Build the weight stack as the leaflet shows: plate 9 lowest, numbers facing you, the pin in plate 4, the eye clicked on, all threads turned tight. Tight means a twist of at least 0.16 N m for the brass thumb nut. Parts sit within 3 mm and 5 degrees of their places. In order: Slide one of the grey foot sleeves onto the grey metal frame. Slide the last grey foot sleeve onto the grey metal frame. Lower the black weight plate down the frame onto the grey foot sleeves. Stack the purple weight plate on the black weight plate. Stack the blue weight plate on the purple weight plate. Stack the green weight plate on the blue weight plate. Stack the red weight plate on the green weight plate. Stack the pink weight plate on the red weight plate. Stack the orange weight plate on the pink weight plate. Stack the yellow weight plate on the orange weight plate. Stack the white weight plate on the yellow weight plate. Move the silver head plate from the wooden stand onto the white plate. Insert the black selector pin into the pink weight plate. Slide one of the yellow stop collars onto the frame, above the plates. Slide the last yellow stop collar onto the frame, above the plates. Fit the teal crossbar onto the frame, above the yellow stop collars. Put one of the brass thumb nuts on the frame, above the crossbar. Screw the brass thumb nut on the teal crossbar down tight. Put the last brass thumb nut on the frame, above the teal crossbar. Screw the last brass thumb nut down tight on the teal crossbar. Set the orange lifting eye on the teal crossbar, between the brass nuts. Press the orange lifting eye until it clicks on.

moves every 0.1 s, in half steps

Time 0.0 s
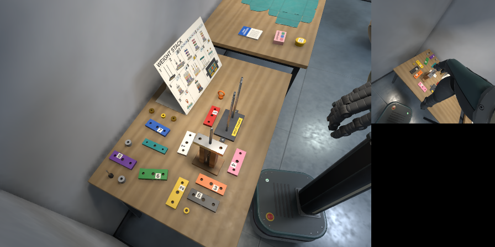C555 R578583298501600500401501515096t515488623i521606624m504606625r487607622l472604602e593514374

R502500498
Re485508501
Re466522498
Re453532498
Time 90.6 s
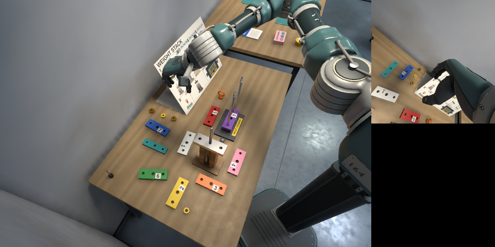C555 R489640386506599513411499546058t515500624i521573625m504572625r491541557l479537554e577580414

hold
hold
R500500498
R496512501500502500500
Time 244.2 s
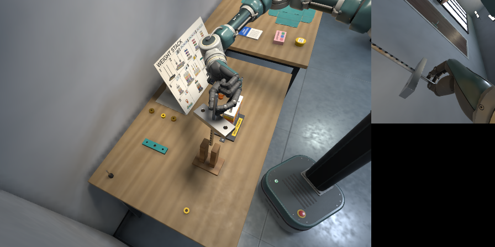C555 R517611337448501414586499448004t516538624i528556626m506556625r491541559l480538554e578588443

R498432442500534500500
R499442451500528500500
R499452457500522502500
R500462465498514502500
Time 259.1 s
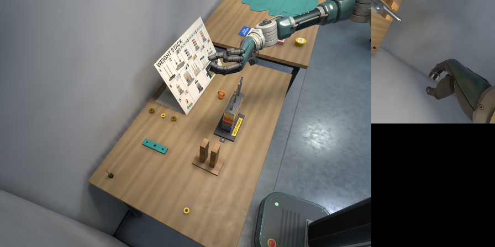C555 R515617386400502492508501400026t515526625i524567626m506567626r490541566l479539559e638592426

B553478574
B554478575
B553478573
B550479570
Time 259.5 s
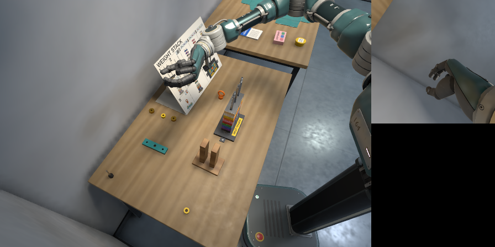C555 R478617371405502469531501405026t515526625i524567626m506567626r490541566l479539559e589592438

B546480564
B541482557
B535484549
B527487540
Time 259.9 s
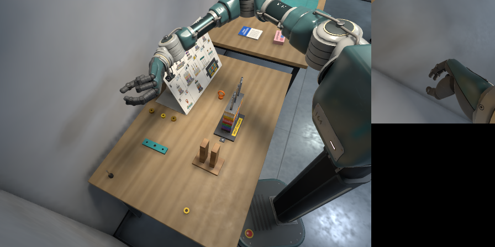C555 R452617353412502453547501412026t515526625i524567626m506567626r490541566l479539559e550592439

B520491529
B512494517
B504498506
hold
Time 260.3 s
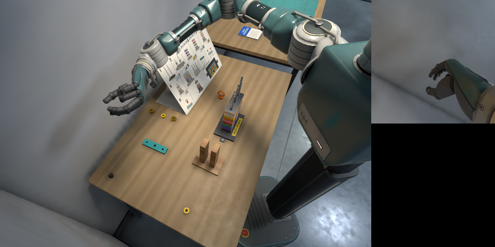C555 R445617346415502448552501415026t515526625i524567626m506567626r490541566l479539559e537592438

hold
hold
hold
hold
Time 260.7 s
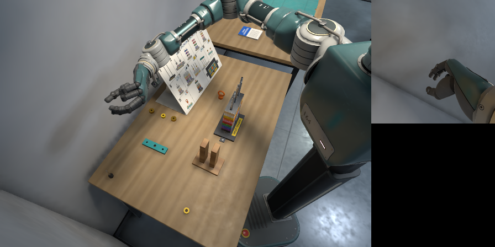C555 R445617346415502448552501415026t515526625i524567626m506567626r490541566l479539559e538592438

hold
hold
hold
hold
hold
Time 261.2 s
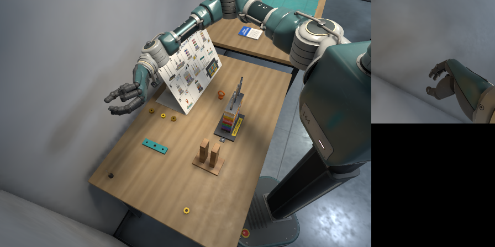C555 R445617346415502448552501415026t515526625i524567626m506567626r490541566l479539559e537592438

R497500497499502496500
R483506492493510484500
R466512488488518469500
R452522485484526453500
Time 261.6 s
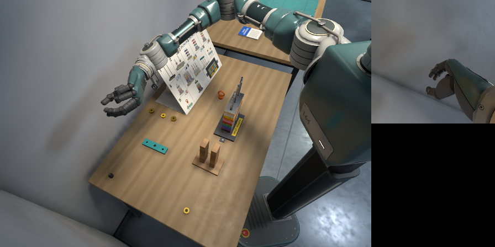C555 R441619346412510454546491411026t515526625i524567626m506567626r490541566l479539559e535593436

R443530479477534438500
R442542477471540426500
R446554474469546419500
R456564470468550413500
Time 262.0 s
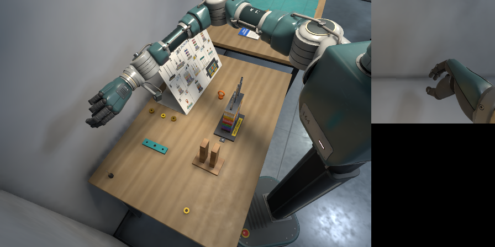C555 R428630342417550473505459409026t515526625i524567626m506567626r490541566l479539559e525594429

R471568465467552411500
R486566462470552413500e451502452
R500564463473550420500e454498451
R512556466479546430500e462498457
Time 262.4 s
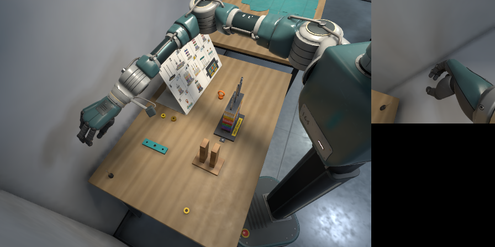C555 R425646335455588482444457430026t515526625i524567626m506567626r490541566l479539559e515594419

R519548469484540441500e469500462
R520536474490532455500e478500471
R516520481494522470500e486498480
R510508490497512485500
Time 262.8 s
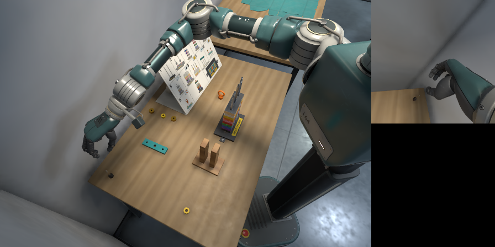C555 R430655329484597482416477450026t515526625i524567626m506567626r490541566l479539559e509594413

R505502495
R502498498500500500500
hold
hold
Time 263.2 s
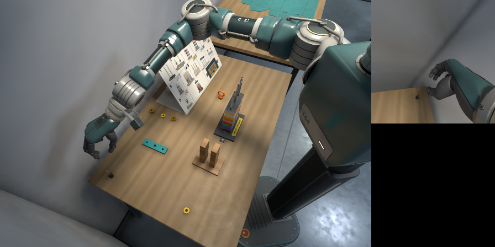C555 R430655329486597482415479452026t515526625i524567626m506567626r490541566l479539559e509594412

Ri500501500m500499500
Rt500494501i499509502m500493495
Rt499480502i496522502m499481481
Rt500469500i495531499m499479464
Rt500470497i494528496m500488461
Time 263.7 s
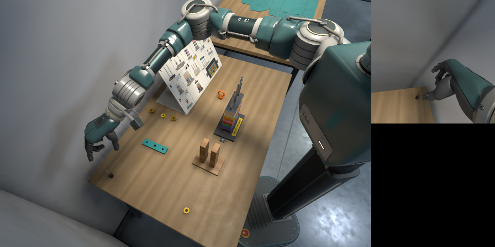C555 R430655329486597482415479452054t515501626i520595627m505545595r490541566l479539559e509594412

Rt500481496i494516496m501495474
Ri496506498
Rm501499494
hold
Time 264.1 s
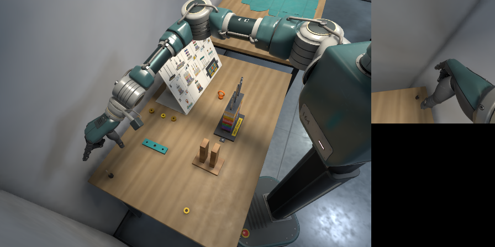C555 R430655329486597482415479452071t515488623i515605624m506543576r490541566l479539559e509594412

R500504498t500509501i500496501
R498516502500502498500t500515502i500490502
R490536508499510496500t500515501i500488501
R480562514494528489500t500512500i500487500
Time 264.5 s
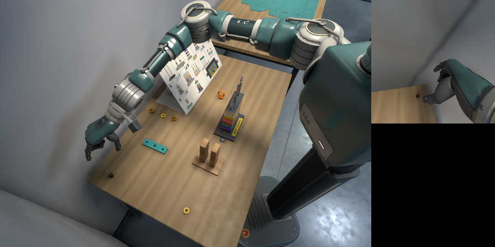C555 R428661331488598482412481457050t515504625i515593626m506543575r490541566l479539559e509596411

R475584519490544481500t500511500i500489500
R470598524484558478500t500512500i500488500e490560463
R468600526482564480500t500512500i500488500e491562457
R472594525482560482500t500510500i500488500e493562456
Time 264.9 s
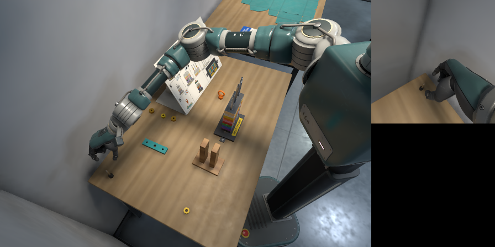C555 R421682336494596474400494499028t515518625i515578625m506543575r490541566l479539559e507608404

R477582521483550486500t500499500i500498500e499556459
R482568516486536491500t501509498i501489498m500500498r500500498l500500499e500544463
R487552512491524496500t501502500i500496500m500501500r500499500l500500501e499532469
R492534507t500503500l500500501
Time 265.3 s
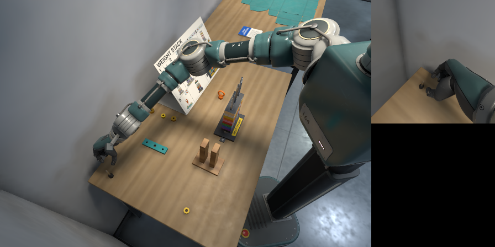C555 R417696339493594466403501524019t515523624i516570625m506544574r490540566l479539559e507618396

R497518503500504500500t500508499i500492499m500500499r500500499l500500499
Rt499500500i499500500m500499500r500501500l501500500
R502500498t500499500l501500500
R502498498m500500501r500500501l500500501
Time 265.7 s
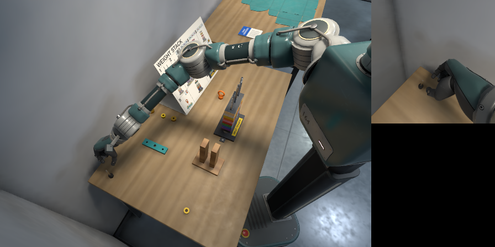C555 R417697340493594467403501525017t515525624i515569625m507543574r490540566l479539559e507619395

Ri500501500
hold
hold
R502510492
R499524485
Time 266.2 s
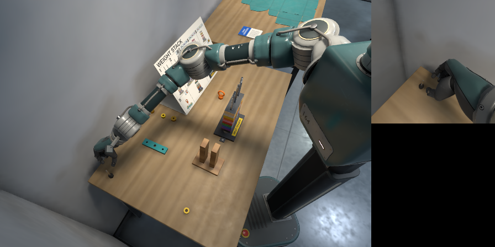C555 R416699339493594467403501525017t515524624i515569625m507543574r490540566l479539560e507620394

R496540472
R495548466502500502500
R497554475
R500552490
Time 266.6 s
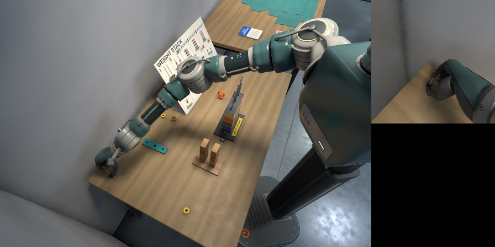C555 R415710333492594467403501524017t515524624i515569625m507543574r490540566l479539560e506626384

R502538498
R504522499
R502508498
R502502498
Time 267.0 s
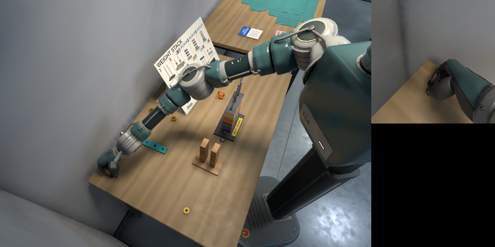C555 R415715333492594467403500524017t515524624i515569625m507543574r490540566l479539560e507629379

hold
hold
Rt500502500i500498500
Rt500504500i500496500
Ri500496500
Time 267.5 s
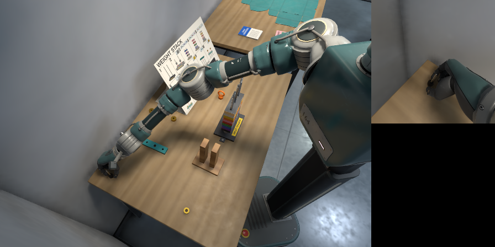C555 R415715333492594467403500524014t515527624i515567625m507543574r490540566l479539560e507629379

Rt500504500i500495500
Rt500503500i500495500
Rt500503500i501495500
Rt500503500i501495500
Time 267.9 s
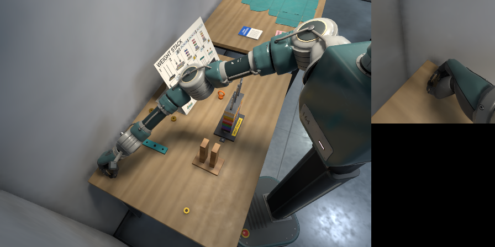C555 R415715333492594467403500524008t515530624i516562626m507543574r490540566l479539560e507629379

Rt500501500i500498500
Rt500505499i500495498m500500499r500500499l500500499
Rt501509497i501491496m500500497r500500497l501500497
Rt501511497i502490497
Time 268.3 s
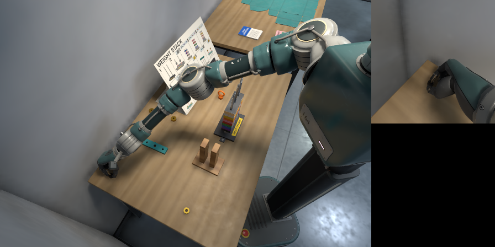C555 R415715333492594467403500524007t515531624i516560625m507544572r490540564l479539558e507629379

Rt501511497i502490497m500500497r500500497l501501497
Rm500500497r500500497
Rm500500497r500500497l500500498
Rm500500497r500500497l500500498
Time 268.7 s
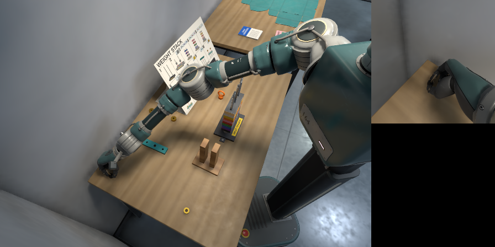C555 R415715333492594467403500524006t515531624i516561625m507544569r490540561l479540555e507629379

R504496499
R504486499m500500497r500501497l500501498
R504472499
R502452498i501490497m500500497l500501498e492474529
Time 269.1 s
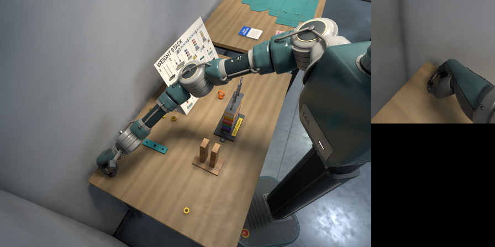C555 R415711333492594467403500525006t515531624i516561625m507544566r490541558l479541553e507628381

R502428498m500500497r499501499l500501498e489462539
R502402498e492452547
R504384499m500501499r500501499e491444549
R505372497e492440545
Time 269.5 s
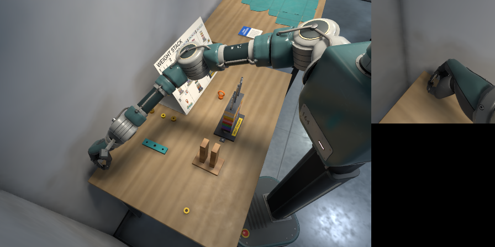C555 R415689334491594467403500525007t515531624i516560625m507544563r490542557l478542551e505618392

R505368497e492440537
R503370497r500501499e494440529
R502374498e495442523
R502386498e495450515
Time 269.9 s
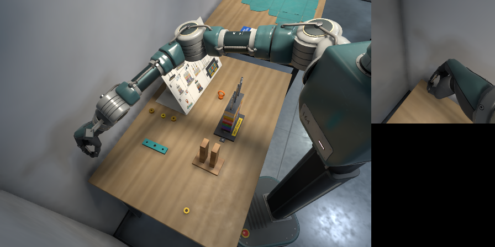C555 R415661334492594467403500525007t515531624i516560625m507545563r490543556l478542551e504605400

R502398498e494456509
R503414497
R502428498
R502446498
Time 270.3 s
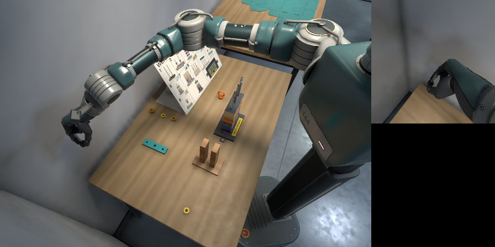C555 R415644333492594467403500525007t515531624i516560625m507545563r490543556l478542551e503596402

R509462498
R527480498
R543492499
R549498503
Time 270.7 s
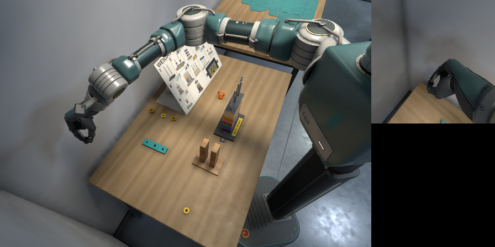C555 R421640334492594467403500524007t515531624i516560625m507545563r490543556l478542551e505595405

R547500500e513496523
R535500500
R523500499
hold
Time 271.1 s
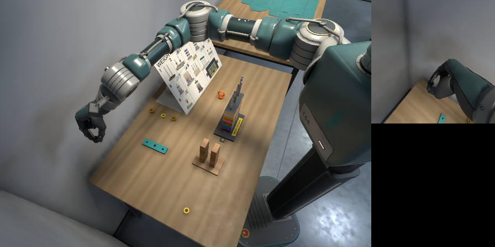C555 R427641334492594467403500525007t515531624i516560625m507545563r490543556l478542551e507594409

hold
R502498498
Rt502511497
hold
B498502494
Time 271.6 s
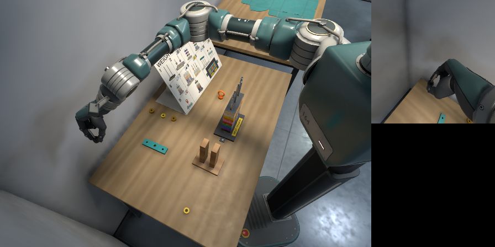C555 R427641334492594467403500525007t516531624i516561625m507545563r490543556l478542551e507594410

B494506482
B490511469
B487516457
B484520448
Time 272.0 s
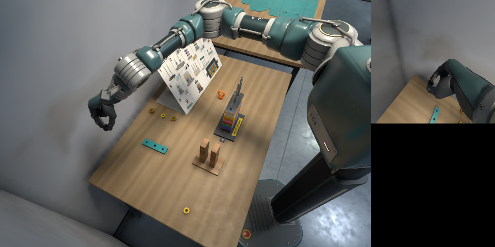C555 R434640347489594468406500534007t516531624i516561625m507545563r490543556l478542551e519594413

B481523439
B480525432
B479526427
B478527425
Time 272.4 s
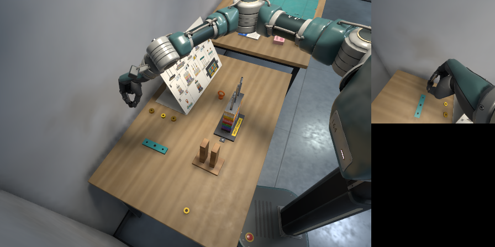C555 R453641371482594471415500553007t516531624i516561625m507545563r490543556l478542551e548594418

B478528425
B478528426
B479526429
B481523435
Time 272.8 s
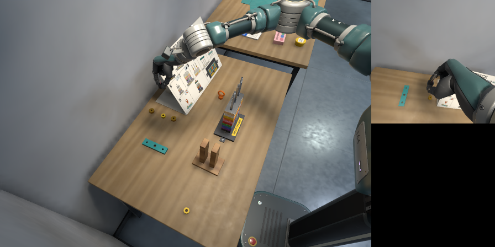C555 R477640391476594476429500571007t516531624i516561625m507545563r490543556l478542551e581594416

B484520443
B486517453
B489513463
B492509475
